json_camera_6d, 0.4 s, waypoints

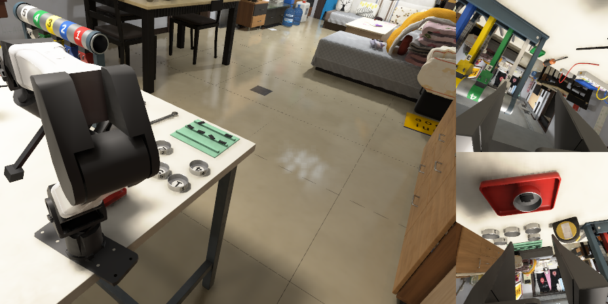R -295 9 649, 20 35 92, -87 -36 33, 58. L -700 -269 809, 41 2 91, -91 -10 41, 75. Camera 511, 14 -81 -56
{"right": {"position": [-0.295, 0.009, 0.649], "rotation": [-0.447, 0.864, -0.232, -0.872, -0.362, 0.329], "gripper": 0.058}, "left": {"position": [-0.700, -0.269, 0.809], "rotation": [-0.097, 0.995, 0.023, -0.905, -0.098, 0.413], "gripper": 0.075}}

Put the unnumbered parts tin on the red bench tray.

{"done": true}
